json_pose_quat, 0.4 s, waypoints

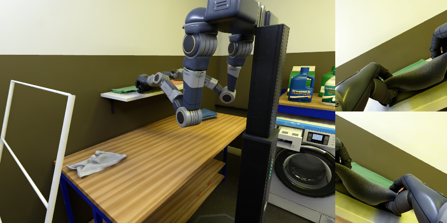R 605 -115 1190, 58 21 -78, 81 -3 59, 15, tips 15 30 125, 21 60 126, 4 61 126, -13 55 122, -28 56 109. L 606 47 1191, 68 -21 -70, -72 -6 -69, 14, tips 16 -30 125, 21 -59 126, 3 -59 125, -13 -53 122, -28 -54 110. Base. Camera -287 820 1354, 63 -72 -28, -76 -65 -3
{"right": {"position": [0.605, -0.115, 1.190], "rotation": [0.143, 0.656, 0.680, 0.296], "gripper": 0.015, "thumb": [0.015, 0.030, 0.125], "index": [0.021, 0.060, 0.126], "middle": [0.004, 0.061, 0.126], "ring": [-0.013, 0.055, 0.122], "little": [-0.028, 0.056, 0.109]}, "left": {"position": [0.606, 0.047, 1.191], "rotation": [0.187, -0.642, 0.661, -0.341], "gripper": 0.014, "thumb": [0.016, -0.030, 0.125], "index": [0.021, -0.059, 0.126], "middle": [0.003, -0.059, 0.125], "ring": [-0.013, -0.053, 0.122], "little": [-0.028, -0.054, 0.110]}, "base": [0.000, 0.000, 0.000]}

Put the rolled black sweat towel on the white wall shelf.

{"right": {"position": [0.613, -0.115, 1.187], "rotation": [0.144, 0.656, 0.679, 0.296], "gripper": 0.000, "thumb": [0.015, 0.034, 0.124], "index": [0.021, 0.057, 0.125], "middle": [0.004, 0.060, 0.125]}, "left": {"position": [0.614, 0.047, 1.188], "gripper": 0.000, "thumb": [0.015, -0.033, 0.124], "index": [0.021, -0.057, 0.125], "middle": [0.004, -0.058, 0.125]}}
